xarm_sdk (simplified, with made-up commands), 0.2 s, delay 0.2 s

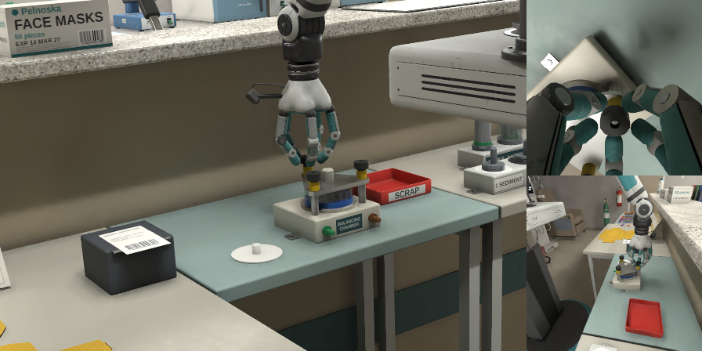R 616 16 128, 0 0 -100, -11 -99 0, 33, tips 0 -24 147, 23 -7 146, 15 20 147, -15 20 147, -23 -8 147. Base. Camera -678 972 532, 81 -53 -26, -56 -82 -6
arm.set_servo_cartesian([616.3, 15.7, 128.0, -179.9, 0.1, -6.2])
arm.set_gripper_position(179)
arm.move_thumb(0.0, -24.3, 146.7)
arm.move_index(23.4, -7.2, 146.3)
arm.move_middle(14.6, 20.2, 146.9)
arm.move_ring(-14.9, 19.9, 146.9)
arm.move_little(-22.9, -7.9, 146.8)
base.move(0.0, 0.0, 0.0)

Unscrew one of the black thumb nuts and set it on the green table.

arm.set_servo_cartesian([616.7, 15.5, 127.9, -180.0, 0.2, -30.2])
arm.set_gripper_position(178)
arm.move_thumb(0.0, -24.3, 146.4)
arm.move_index(23.5, -7.3, 146.3)
arm.move_middle(14.6, 20.0, 146.9)
arm.move_ring(-14.7, 19.8, 146.9)
arm.move_little(-22.9, -8.1, 146.8)
